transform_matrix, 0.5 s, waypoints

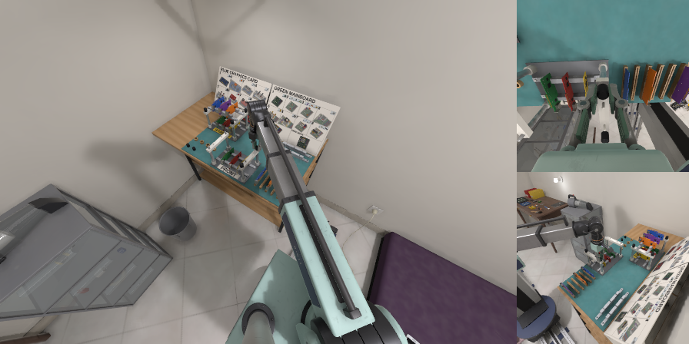R 525 558 161, 0 0 -100, 0 -100 0, 19. Base. Camera 14 209 826, 47 32 -82, 56 -83 0
matrix: 1.000 0.001 0.002 0.525 0.001 -1.000 0.003 0.558 0.002 -0.003 -1.000 0.161; gripper: 0.019
base: 0.000 0.000 0.000

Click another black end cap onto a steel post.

matrix: 1.000 0.001 -0.002 0.523 0.001 -1.000 0.001 0.565 -0.002 -0.001 -1.000 0.198; gripper: 0.031
